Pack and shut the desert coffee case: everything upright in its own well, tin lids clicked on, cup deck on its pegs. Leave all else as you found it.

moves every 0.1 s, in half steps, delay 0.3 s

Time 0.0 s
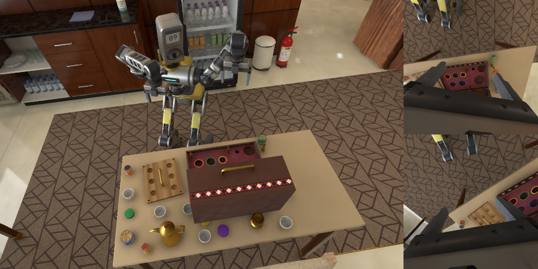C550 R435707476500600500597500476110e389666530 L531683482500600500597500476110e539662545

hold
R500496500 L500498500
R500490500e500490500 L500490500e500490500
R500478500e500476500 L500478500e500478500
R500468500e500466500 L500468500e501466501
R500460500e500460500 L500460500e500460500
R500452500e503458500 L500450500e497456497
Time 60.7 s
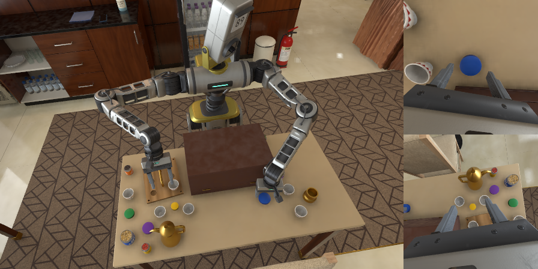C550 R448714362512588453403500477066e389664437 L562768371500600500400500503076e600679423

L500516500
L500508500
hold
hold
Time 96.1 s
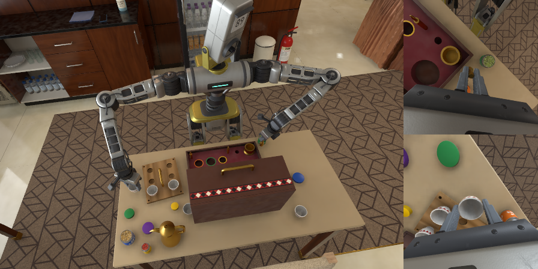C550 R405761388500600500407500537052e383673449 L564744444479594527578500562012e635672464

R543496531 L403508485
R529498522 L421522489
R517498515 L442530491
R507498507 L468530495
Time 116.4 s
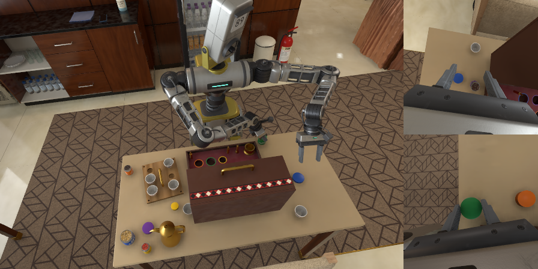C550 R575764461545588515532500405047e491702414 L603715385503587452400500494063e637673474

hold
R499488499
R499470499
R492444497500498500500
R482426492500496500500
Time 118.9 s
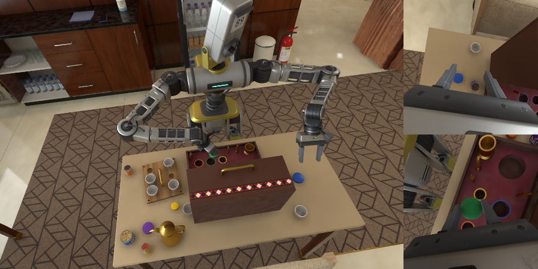C550 R501746426536588530563500422047e409683413 L603714385503587452400500494063e637672474

R500500500
R500500500
hold
hold
hold
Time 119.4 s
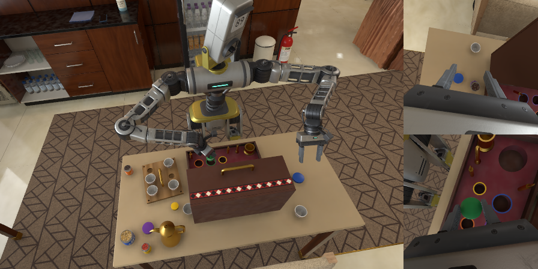C550 R499747425537588529562500422047e408684414 L603714385503587452400500494063e637672474

R501510501
R500520503
R500532503e506508497
R500538500
R501534499
R500528500
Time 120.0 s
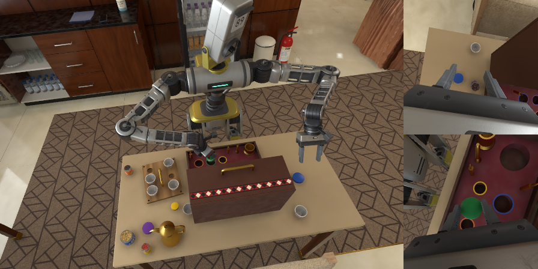C550 R499752425537588529562500422047e409685414 L603714385503587452400500494063e637673474

R500524500
R499522501
R500520500
R500516500
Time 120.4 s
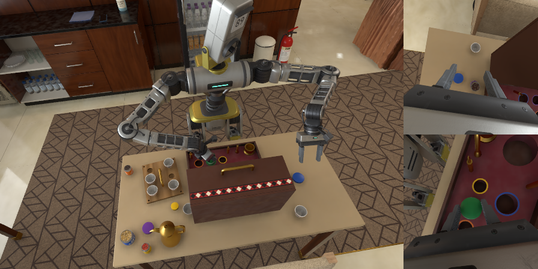C550 R499758425537588529562500422047e410687414 L603714385503587452400500494063e637673474

R500508500
hold
hold
R500502500500500500524
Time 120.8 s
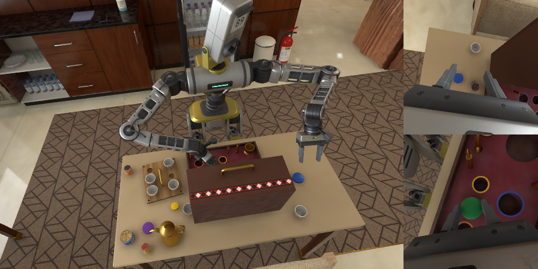C550 R499761425537588529562500422047e411690414 L603714385503587452400500494063e637673474

hold
hold
hold
R500492500
R500478500
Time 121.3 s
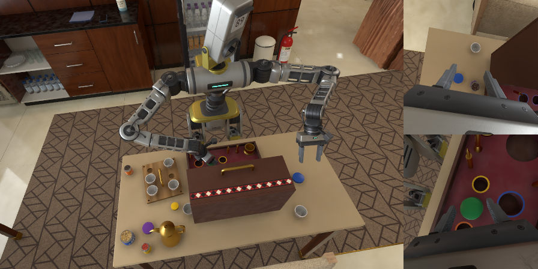C550 R499762425537588530562500422071e411690414 L603714385503587452400500494063e637673474

R488468490500506500500
R464466474500516500500
R442472459501524499500
R425486447501532499500
R417498441501536499500
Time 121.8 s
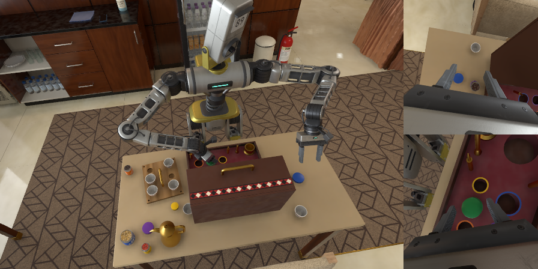C550 R497757423538588528560500420071e406686416 L603714385503587452400500494063e637673474

R412506440500536497500
R414510438500536497500
R414510438501536499500
R414510438501536499500
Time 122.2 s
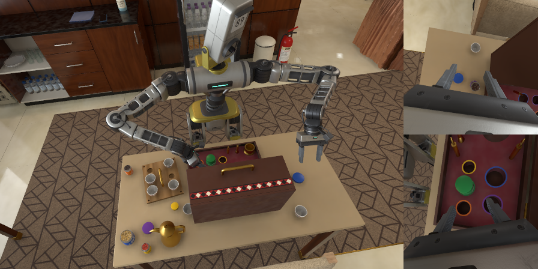C550 R481754412545587519539500408071e393682431 L603714385503587452400500494063e637673474

R412510440500536497500
R412510437499538499500
R415510434499538499500
R420508430500536497500
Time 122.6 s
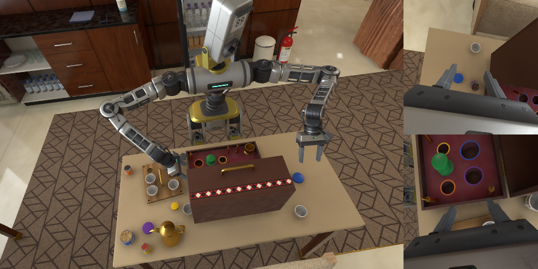C550 R464756400549587508516500401071e387680439 L603714385503587452400500494063e637673474

R423508427500536497500
R428506422499536499500e505500487
R434504416499538499500e509502478
R441502409497538497500e514506468
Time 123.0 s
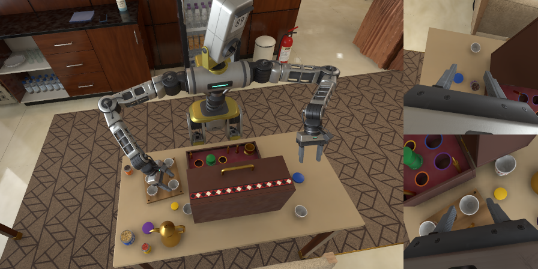C550 R444758384552585492485500401071e385678444 L603714385503587452400500494063e637673474

R450502404497536497500
R462500399497534497500
R471502397497532497500
R477506409497528497500
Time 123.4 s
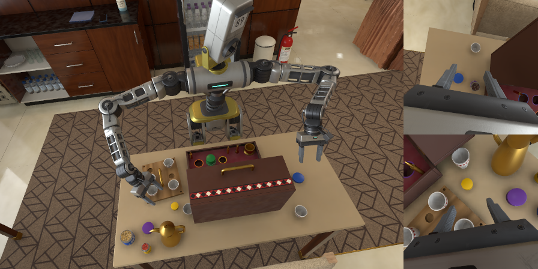C550 R430759365549584478458500409071e388680438 L603714385503587452400500494063e637673474

R484510425497524497500
R489514447497518500500
R494516470499510501500
R496514487500504500500
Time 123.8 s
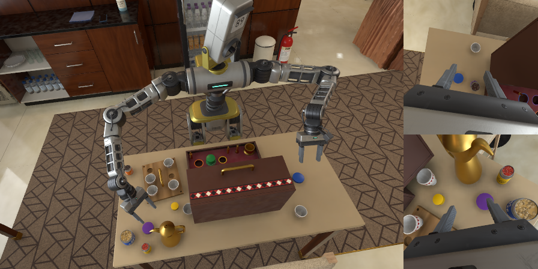C550 R425759347546583467441501419071e394683430 L603714385503587452400500494063e637673474

hold
R501502499
hold
hold
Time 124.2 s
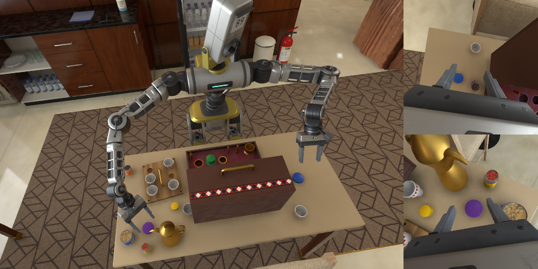C550 R423763339543582462434500425071e398687424 L603714385503587452400500494063e637673474

hold
R499508499
R499518499
R500532500
R503540500
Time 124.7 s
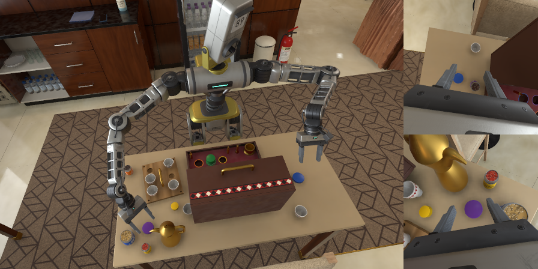C550 R423763338543582462434500425071e399687424 L603714385503587452400500494063e637673474

R501540499
R500532500
R499524501
R500516500
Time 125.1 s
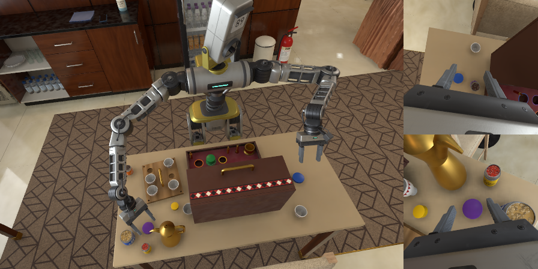C550 R423770338543582462434500425071e402692422 L603714385503587452400500494063e637673474

hold
R500502500
hold
hold
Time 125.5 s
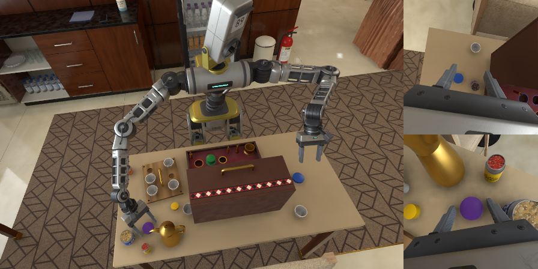C550 R423774338543582462434500425071e403694422 L603714385503587452400500494063e637673474

hold
R500500500500500500460
R499500499500500500460
R499500499500500500460
R500502500500500500490
R501494501500500500490
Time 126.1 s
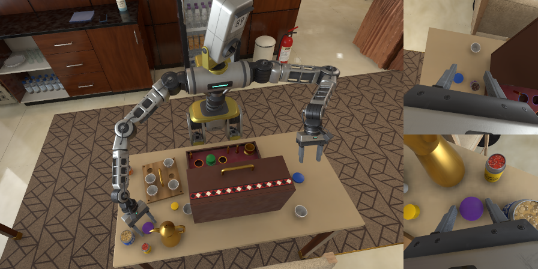C550 R423774338543582462434500425052e403694422 L603714385503587452400500494063e637673474

R503480503500500500490
R511464514
R527452535
R544446555
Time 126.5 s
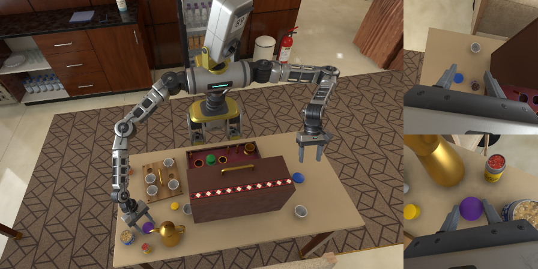C550 R423773338543582462434500425052e402693422 L603714385503587452400500494063e637673474

R556448568
R562452577
R566456581
R567458580501498499500
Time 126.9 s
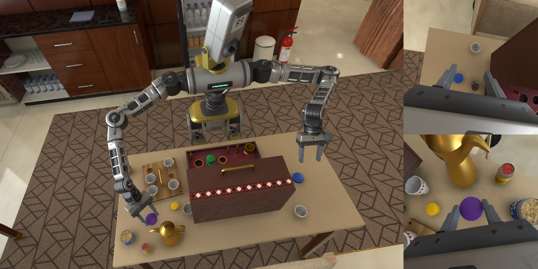C550 R431762349542582462434500425052e392682431 L603714385503587452400500494063e637673474

R569460578
R570464577501498499500
R576468574500496500500
R583470567e499492501
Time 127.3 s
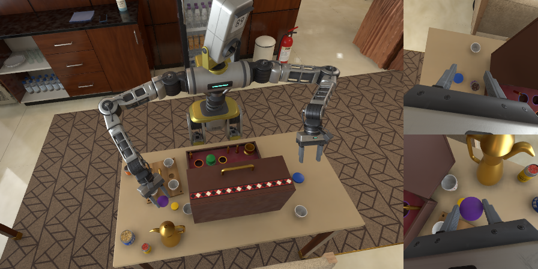C550 R445753366543582462434500425052e386676441 L603714385503587452400500494063e637673474

R588474560e506494483
R593480555501498499500
R596486549501496499500
R601490542
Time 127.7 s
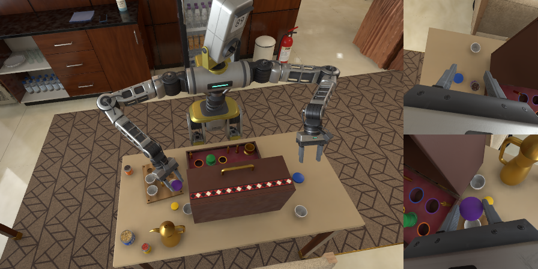C550 R463746381543582463435499424052e386675443 L603714385503587452400500494063e637672474

R604494534500496500500
R607500525500496500500
R608504521501496499500e579524411
R608506518501496499500e587526417
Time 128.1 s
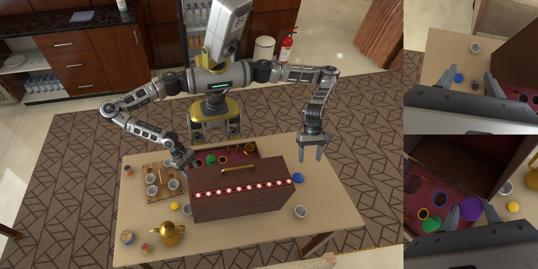C550 R481744390544582464437500422052e390677434 L603714385503587452400500494063e637673474

R609506515500496500500e595530426
R607508517500496500500e602530436
R607506517499496499500e605528447
R609506515499496499500e609526457
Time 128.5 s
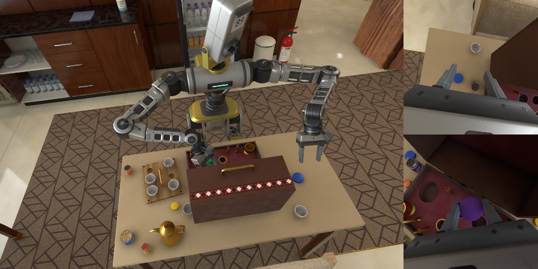C550 R508745395546582466440500420052e412685411 L603714385503587452400500494063e637672474

R609506515500496500500e611522466
R607506517500496500500e611522477
R607506517500496500500e608518486
R607506517500496500500e608514494
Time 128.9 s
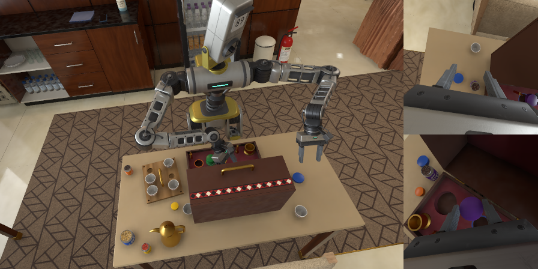C550 R531747398547582467442500418052e436690402 L603714385503587452400500494063e637672474

R607508517499494499500e606512504
R606508515
R603506515500496500500
R593506514500496500500
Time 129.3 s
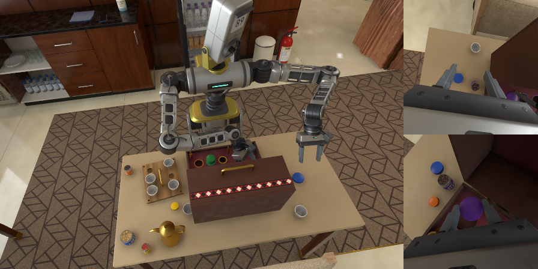C550 R555748402548582468445500417052e459693400 L603714385503587452400500494063e637673474

R578506512
R555506508500498497500
R534504504
R518504499500498500500
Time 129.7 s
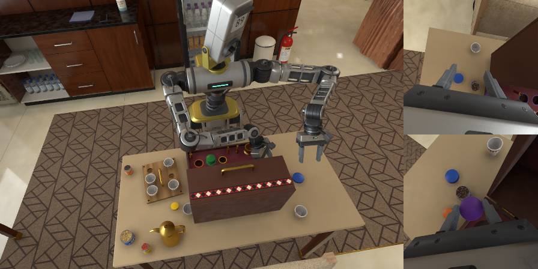C550 R575750405548582470447500415052e479695405 L603714385503587452400500494063e637672474

R508502500
hold
R500500500
hold
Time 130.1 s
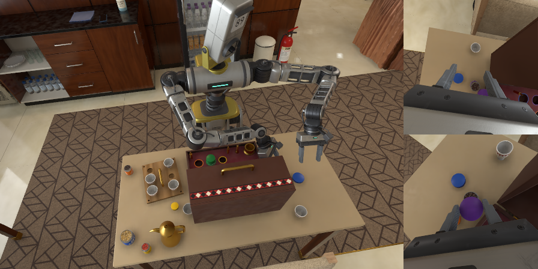C550 R580750406549582470448500415052e483696407 L603714385503587452400500494063e637672474

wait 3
R507510496
R516520491
R527532485
R533538482
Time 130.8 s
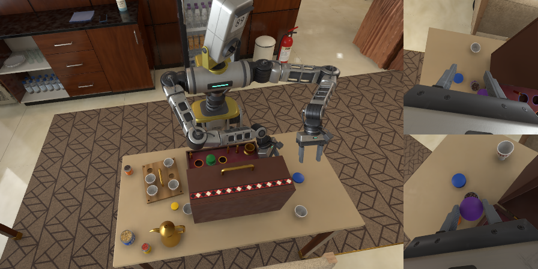C550 R580751406549582470448500415052e484696408 L603714385503587452400500494063e637672474

R526540487
R514536492
R506530497
R501526499
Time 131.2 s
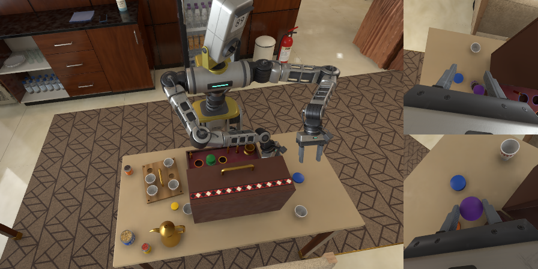C550 R586758403549582470448500415052e489699412 L603714385503587452400500494063e637672474

R500522500
R500518500
R499520501
R499516501
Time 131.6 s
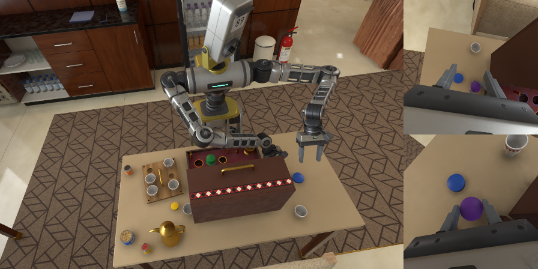C550 R587764402549582470448500415052e490702414 L603714385503587452400500494063e637672474

R499510501
R499502501
hold
hold
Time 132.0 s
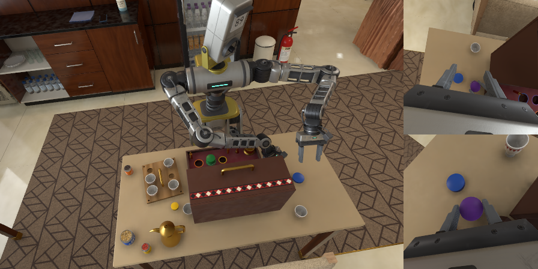C550 R587764402550581469448500415052e490702414 L602714385503587451400500494063e637672474

hold
hold
R500488500
R497474500
R486450502500498500500e482470475
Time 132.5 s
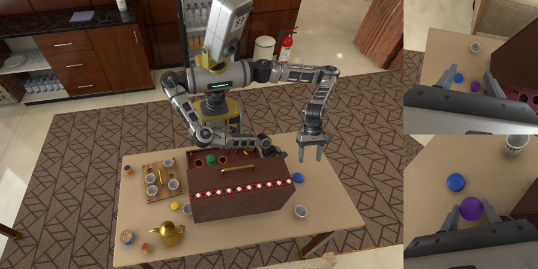C550 R587764402549582470448500415052e490702414 L603714385503587452400500494063e637672474

R472436508500494500500
R447434514500490500500
R426442521500488500500
R412454523500486500500
